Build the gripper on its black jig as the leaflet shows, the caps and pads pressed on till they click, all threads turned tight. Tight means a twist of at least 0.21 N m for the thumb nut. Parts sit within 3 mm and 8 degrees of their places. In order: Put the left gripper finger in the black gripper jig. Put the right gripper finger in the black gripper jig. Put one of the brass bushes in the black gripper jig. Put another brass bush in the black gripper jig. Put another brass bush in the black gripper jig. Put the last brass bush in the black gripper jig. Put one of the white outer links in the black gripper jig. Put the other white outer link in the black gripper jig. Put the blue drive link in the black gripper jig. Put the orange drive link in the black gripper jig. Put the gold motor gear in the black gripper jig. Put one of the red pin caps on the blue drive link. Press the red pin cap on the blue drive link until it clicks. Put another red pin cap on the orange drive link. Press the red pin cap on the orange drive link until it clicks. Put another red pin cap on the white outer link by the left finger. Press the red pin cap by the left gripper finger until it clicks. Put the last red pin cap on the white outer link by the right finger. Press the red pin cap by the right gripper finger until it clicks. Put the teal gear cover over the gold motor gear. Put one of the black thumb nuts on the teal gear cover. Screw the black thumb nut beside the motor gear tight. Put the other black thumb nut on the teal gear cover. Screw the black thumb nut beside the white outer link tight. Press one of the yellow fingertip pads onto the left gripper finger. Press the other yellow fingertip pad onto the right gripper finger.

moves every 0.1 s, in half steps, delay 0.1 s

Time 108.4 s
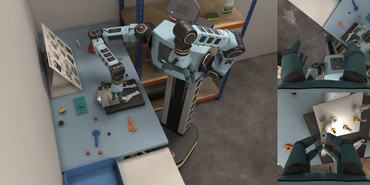C549 R476821517496600499490500600008t518488630i519512631m481508629r481491629e445767586 L545709454500600500419500558112t519566631i519434631m481434631r481566631e604692484

R500500500
hold
hold
R501500502
hold
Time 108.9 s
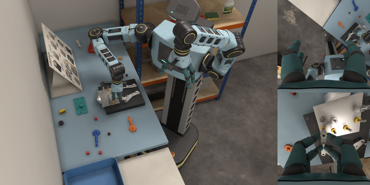C549 R476821516496600499490500600008t518488630i519512631m481508629r481491629e445767586 L545709453500600500419500558112t519566631i519434631m481434631r481566631e604692484

hold
hold
R503504501
R503508501502502499500
R503512501
R501516502
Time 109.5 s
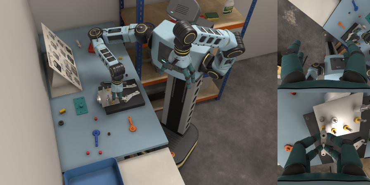C549 R476821516496600499491500600007t518488630i519512631m481508629r481491629e445767586 L545709454500600500419500558112t519566631i519434631m481434631r481566631e604692484

R502520503
R500500500500500500500
R501500502
hold
hold
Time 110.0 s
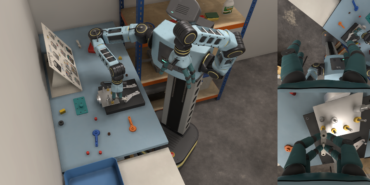C549 R476821516496600499491500600007t518488630i519512631m481508629r481491629e445767586 L545710453500600500419500558112t519566631i519434631m481434631r481566631e604692484

hold
hold
hold
R501500502501500497500
R503498501
R503498501503500496500
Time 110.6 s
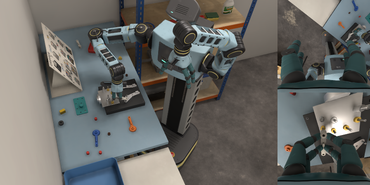C549 R476821516496600500491500600008t518488630i519512631m481508629r481491629e445767586 L545709453500600500419500558112t519566631i519434631m481434631r481566631e604692484

R503498501502500495500
hold
hold
R503502501
R503508501
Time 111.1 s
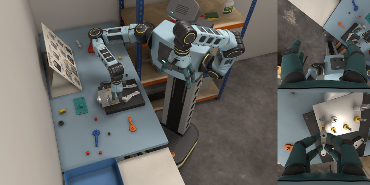C549 R476821516499600500491500600008t518488630i519512631m481508629r481491629e445767586 L545709454500600500419500558112t519566631i519434631m481434631r481566631e604692484

R503512501
R503516501
R500500500500500500500
R501498502
hold
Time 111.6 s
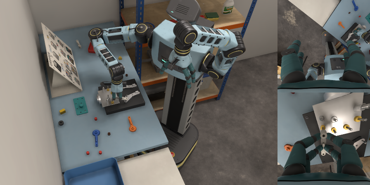C549 R476821516498600500491500600007t518488630i519512631m481508629r481491629e445767586 L545709454500600500419500558112t519566631i519434631m481434631r481566631e604692484

hold
hold
hold
hold
R503504501
R503508501500498500500
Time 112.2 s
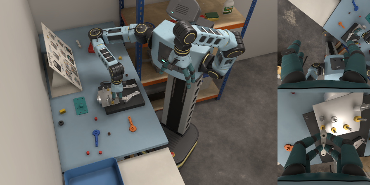C549 R476821516498600500491500600007t518488630i519512631m481508629r481491629e445767586 L545709453500600500419500558112t519566631i519434631m481434631r481566631e604692484

R503512501
R503516501
R503520501
R500500500500500500500
hold
